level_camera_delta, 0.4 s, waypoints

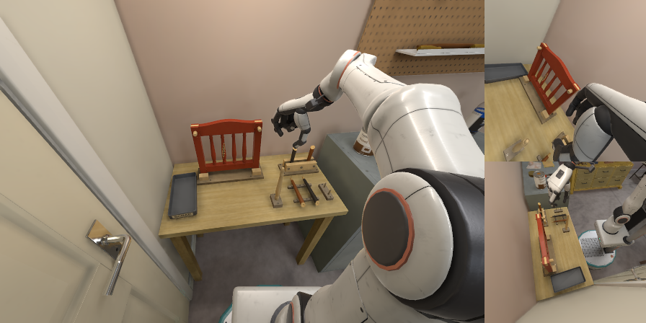R 171 375 554, 1 100 0, -59 1 81, 35, tips 22 25 170, 23 101 158, 9 62 106, -14 57 94, -30 55 85. Base. Head 0 41. Camera 680, 0 66 75, 100 0 0

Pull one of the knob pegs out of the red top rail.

R466484524502467501491t501508485i500498498m500500500r500500500l500500500 B500500500 E500500
